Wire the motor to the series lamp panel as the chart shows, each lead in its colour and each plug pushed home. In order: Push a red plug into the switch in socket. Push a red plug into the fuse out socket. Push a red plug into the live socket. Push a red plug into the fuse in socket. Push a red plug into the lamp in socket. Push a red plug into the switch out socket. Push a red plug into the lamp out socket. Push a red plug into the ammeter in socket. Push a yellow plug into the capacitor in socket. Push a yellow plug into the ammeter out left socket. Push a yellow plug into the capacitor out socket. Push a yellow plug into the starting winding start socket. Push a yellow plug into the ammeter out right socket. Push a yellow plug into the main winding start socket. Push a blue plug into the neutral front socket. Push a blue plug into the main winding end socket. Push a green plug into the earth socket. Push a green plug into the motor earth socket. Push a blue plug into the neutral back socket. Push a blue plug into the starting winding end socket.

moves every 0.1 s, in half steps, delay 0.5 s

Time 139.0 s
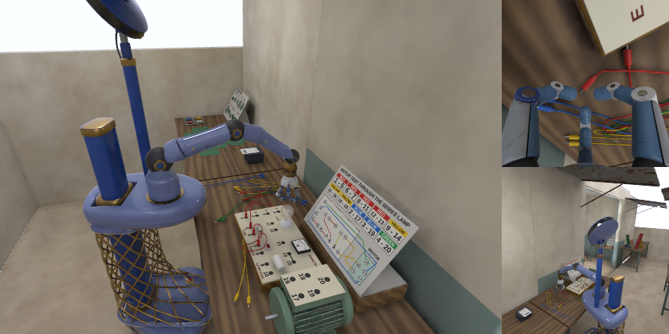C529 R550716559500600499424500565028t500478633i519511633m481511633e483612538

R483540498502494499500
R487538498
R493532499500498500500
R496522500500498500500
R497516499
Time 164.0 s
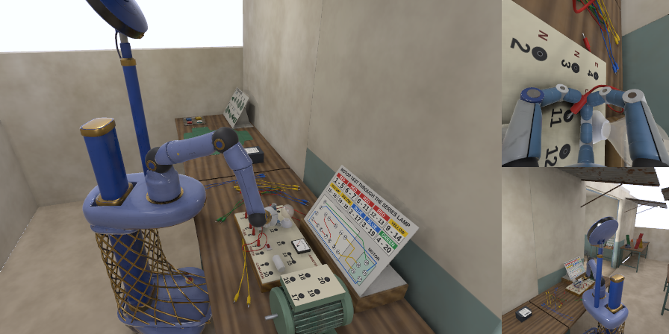C529 R529711516531558576591459494007t500485631i508506629m494506628e479601485

R497498499
R498498501t500514490i492490491m508490491
R499498503t500511492i496492495m505492495
R502502504
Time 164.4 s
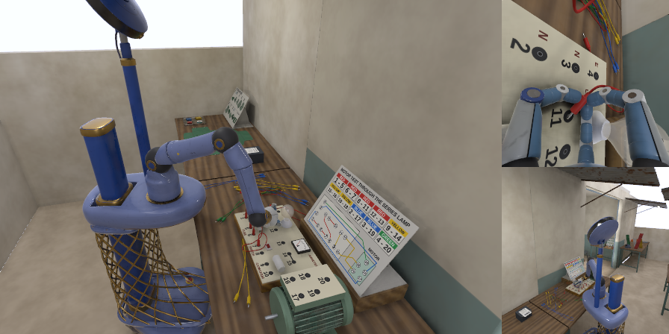C529 R529711516531558575591459494006t500485631i507506629m494506628e479601485

R502504504
Ri495492495
R501502502t500513491i493491493m507491493
Rt500515490i491490491m509490491
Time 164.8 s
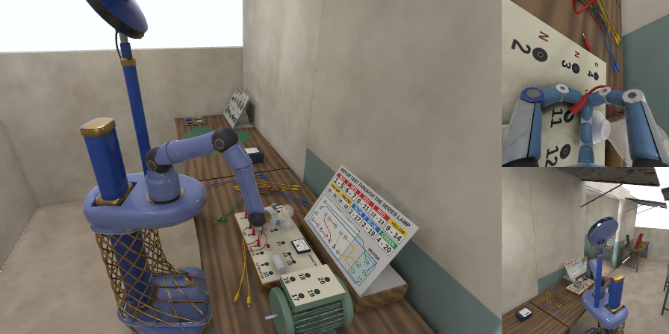C529 R529710516531558575591459494006t500485631i508506629m494506628e478601485

Rt500516488i489489489m510489488
hold
Rt500515489m510489489
hold
R499500498502504499500
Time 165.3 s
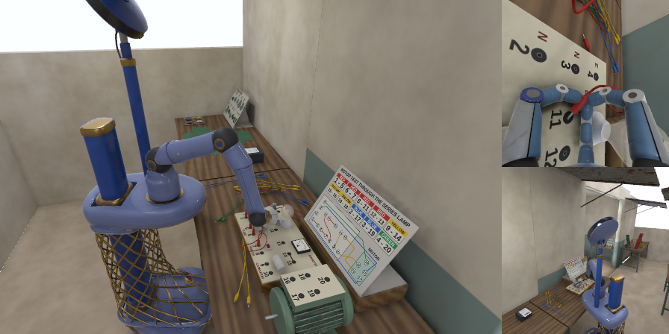C529 R529711516531558575591459494006t500485631i508506629m494506628e479601485

R495496496502506499500
R493494490502506504500
R491492487502506508500t500515490i491490492m508490491
R492492484504504516500t500511492i496492495m505492494
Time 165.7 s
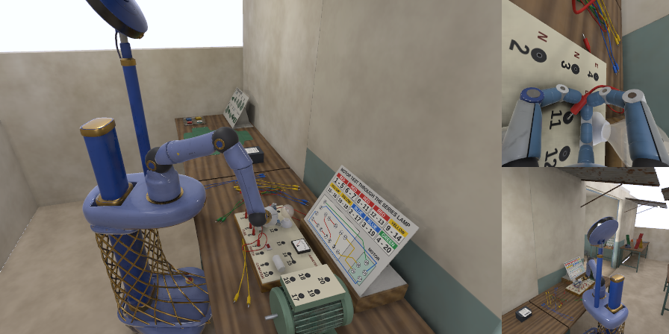C529 R529711516531558575591459494006t500485631i507506629m494506628e479601485

R493492483504500525500e506500515
R499494485492498532500t500512491i494492494m506491493
R501496488479498536500t500514490i492491492m508490491
R502496492470500537500t500516489i490489490m510489489
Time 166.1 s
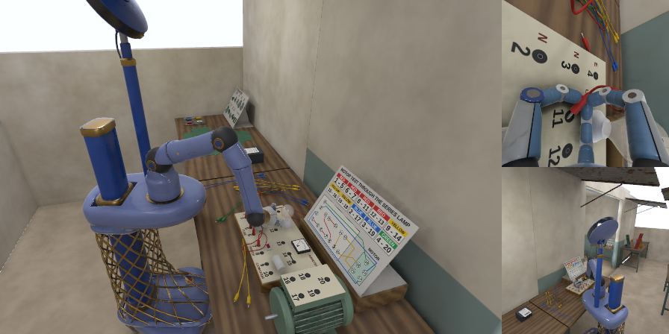C529 R528710515533557575591460490006t500485631i507506629m494506628e478600484

R504498495462502534500t500517488i489489489m511488488
R506498499456502528500
R505498502451504524500
R503498501450506517500
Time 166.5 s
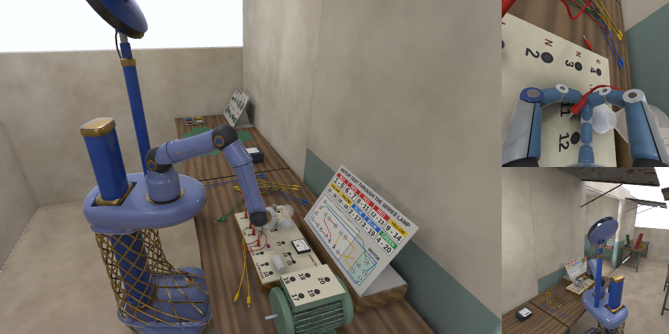C529 R527709511522565573597479490006t500485631i508506629m494506628e479598491

R503498501450506513500
R504498500448508509500
R506500499450510504500e485504608
R503500496458512502500
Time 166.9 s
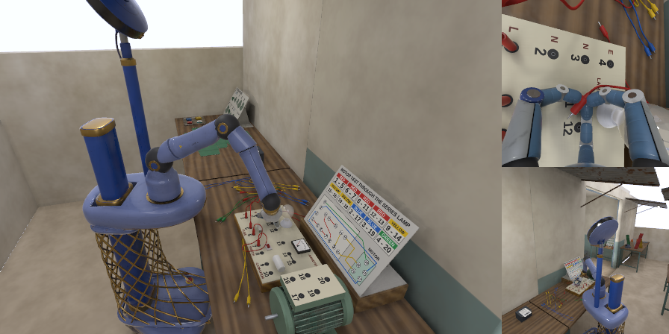C529 R527709510505586551600499491006t500485631i507506628m494506628e479593508

R502500495470510498500
R501502497483506498500
R500502500t500515490i491490492m508489491
R500502500t500511493i496493496m505491495
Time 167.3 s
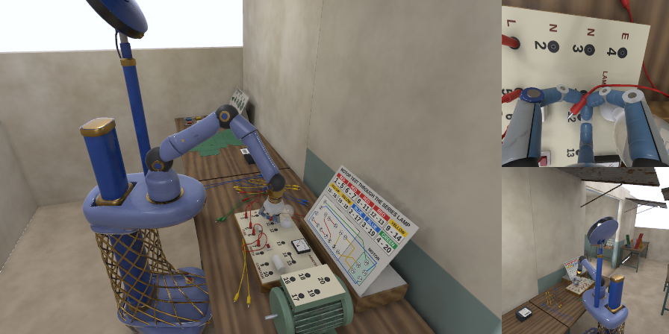C529 R527709509499598518599504485006t500485631i507506628m494506628e476591528

hold
Rt500512492
Rm505491494
hold
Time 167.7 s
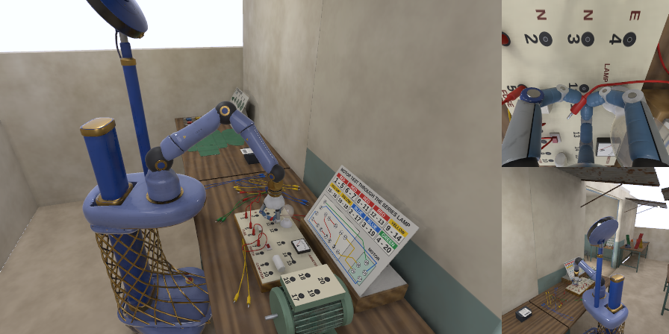C529 R528709507500600500598500478006t500485631i507506628m494506628e475592536

hold
R498474508
R495452516
R493462524
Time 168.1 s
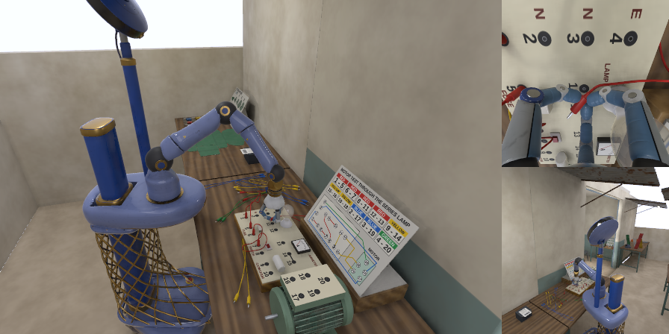C529 R528710507500600500598500478007t500485631i508506629m494506628e475593536

R493490529t500513491i494492493m507490492
R494534526i494492494m506491493
R493564522t500512492i496493495m505491494
R495558512
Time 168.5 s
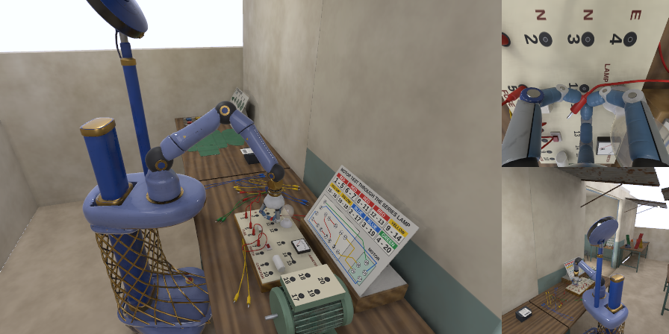C529 R528706509501600500598499478007t500485631i508506629m494506628e472589538

R497530504t500513491i493492494m507490492
R498510501t500515489i491490491m508489490
Rt500512492i495493495m505491494
hold
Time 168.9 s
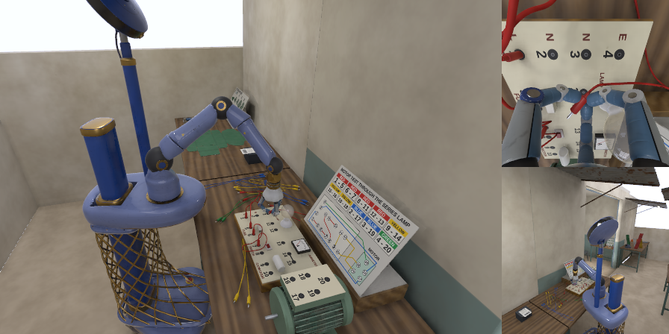C529 R526708514500600500598500478006t500485631i508506629m494506628e473591540

hold
hold
hold
hold
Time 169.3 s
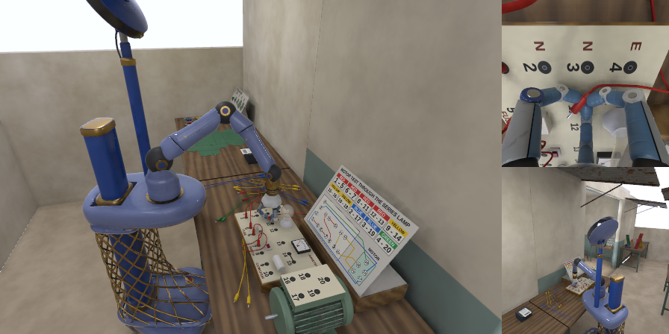C529 R525714515500600500598500478006t500485631i507506629m494506628e474594540

Rt500506496i498496498m503495497
Rt500500499i499500500m501500500
Rt500499500i501500500m499500500
Rt500499500i501501500m499501500
Rt500499500i502501500m498501500
Rt500498500i503501500m497501500
Rt500494500i507503501m491504501
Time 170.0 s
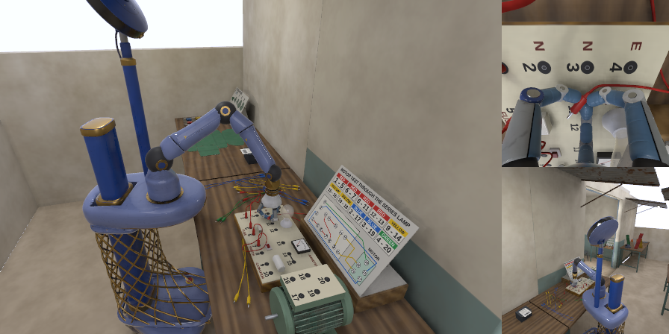C529 R525714515500600500598500478007t500484631i508506629m494506628e474593540

Rt500495500i508503502m491503502
Rt500498501m493503503
Ri504501502m496501503
hold
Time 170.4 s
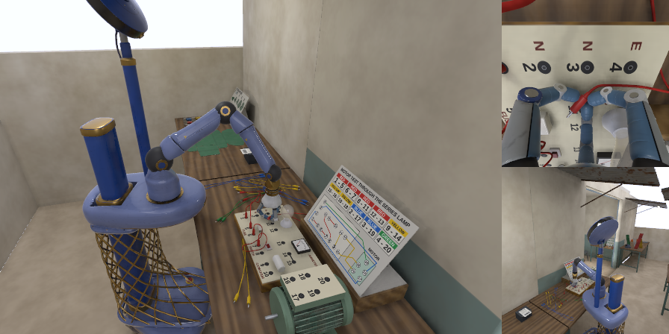C529 R525714515500600500598500478012t500482632i509508629m492507629e474593540

Rm498500501
hold
hold
hold
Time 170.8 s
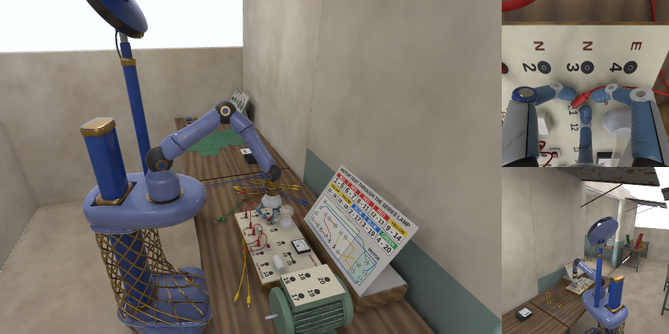C529 R525714515500600500598500478025t500477632i516510631m484510631e474593540

hold
R500494500
R500482500
R500468500
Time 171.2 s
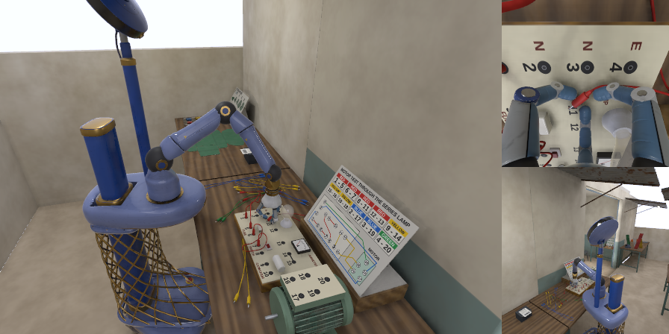C529 R525714515500600500598500478028t500478633i518511632m481511633e474593540

R500456500
R500456500e481482508
R500464500
R500478500
R500490500
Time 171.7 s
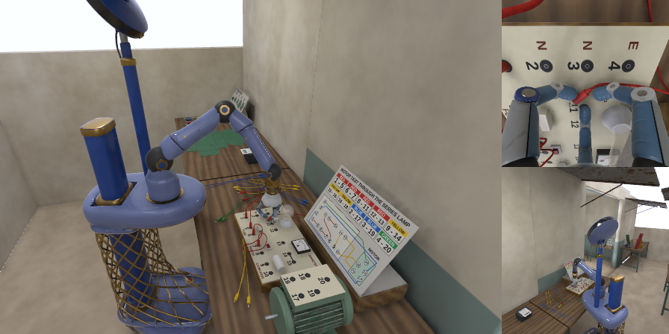C529 R526710515501600500598499478028t500478633i518511632m481511633e472591540

R500498500
hold
hold
hold
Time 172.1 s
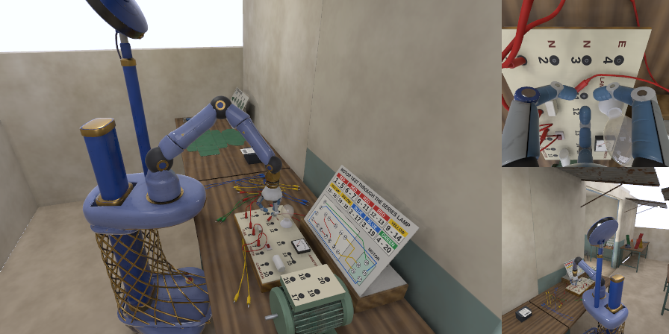C529 R526703515501600500598499478028t500478633i518511632m481511633e469588541

R500510500500502500500
R501522502501506502500
R501534502501510502500
R501544502500512500500
R500542500500510500500
R500534500
